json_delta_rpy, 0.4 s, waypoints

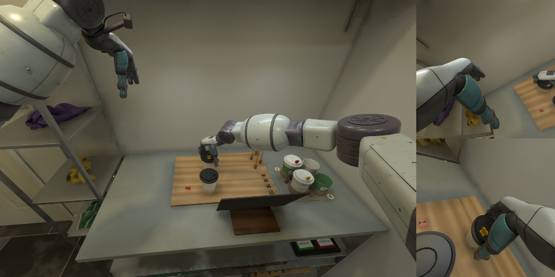R 827 -99 116, 0 -1 -100, 84 55 0, 95, tips 21 -1 154, 33 118 155, 9 111 155. L 743 196 561, 0 0 -100, -100 0 0, 119, tips 22 14 152, 30 -130 154, 6 -130 154. Base. Camera 138 -10 747, 81 -10 -58, -12 -99 0

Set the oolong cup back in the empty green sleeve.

{"right": {"position": {"x": -0.1, "y": -0.1, "z": -0.1}, "grip": 0.69, "thumb": {"thumb_x": 0.0, "thumb_y": 10.0, "thumb_z": -0.2}, "index": {"index_x": 0.0, "index_y": -11.2, "index_z": 0.0}, "middle": {"middle_x": 0.0, "middle_y": 2.0, "middle_z": 0.0}}, "left": {"position": {"x": 0.0, "y": -0.1, "z": 0.0}}, "base": {"forward": 0.1, "left": -0.1, "turn_left": 0.0}}
